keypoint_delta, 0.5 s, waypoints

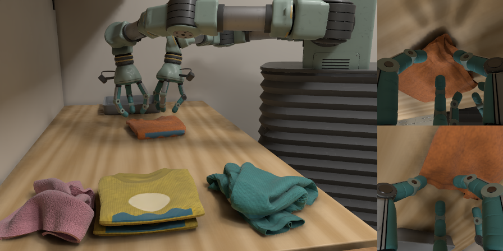R -79 231 1177, -16 98 -15, -94 -20 -29, 45, tips 0 -31 147, 27 15 147, -26 16 147. L -183 232 1131, 14 99 -3, -24 7 97, 45, tips 0 31 147, 26 -15 147, -27 -15 147. Base. Camera 289, 0 24 97, 100 0 0

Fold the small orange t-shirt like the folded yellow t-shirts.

R493508494503497487506503512t500500500i500500500m500500500 L505509502513499489495498495t500500500i500500500m500500500 B500500500
